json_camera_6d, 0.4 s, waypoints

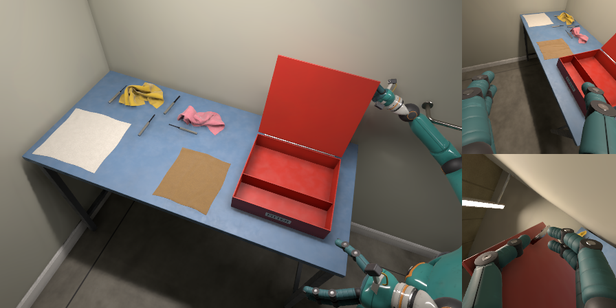R 489 -276 1094, -86 -49 -9, -8 -4 100, 26, tips 0 -22 146, 12 21 147, -12 21 146. L 222 264 664, -68 -10 73, 63 -59 51, 126, tips 0 75 145, 12 -74 147, -12 -74 147. Base. Camera 1053, 7 -60 -79
{"right": {"position": [0.489, -0.276, 1.094], "rotation": [0.496, -0.868, 0.003, -0.077, -0.041, 0.996], "gripper": 0.026, "thumb": [0.000, -0.022, 0.146], "index": [0.012, 0.021, 0.147], "middle": [-0.012, 0.021, 0.146]}, "left": {"position": [0.222, 0.264, 0.664], "rotation": [-0.381, -0.803, -0.459, 0.631, -0.588, 0.506], "gripper": 0.126, "thumb": [0.000, 0.075, 0.145], "index": [0.012, -0.074, 0.147], "middle": [-0.012, -0.074, 0.147]}, "base": [0.000, 0.000, 0.000]}

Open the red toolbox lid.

{"right": {"position": [0.486, -0.274, 1.094], "rotation": [0.498, -0.867, 0.006, -0.072, -0.034, 0.997], "gripper": 0.026, "thumb": [0.000, -0.022, 0.146], "index": [0.012, 0.021, 0.146], "middle": [-0.012, 0.021, 0.146]}, "left": {"position": [0.223, 0.264, 0.663], "rotation": [-0.380, -0.802, -0.460, 0.631, -0.589, 0.505], "gripper": 0.126, "thumb": [0.000, 0.075, 0.145], "index": [0.012, -0.074, 0.147], "middle": [-0.012, -0.074, 0.147]}, "base": [0.000, 0.000, 0.000]}
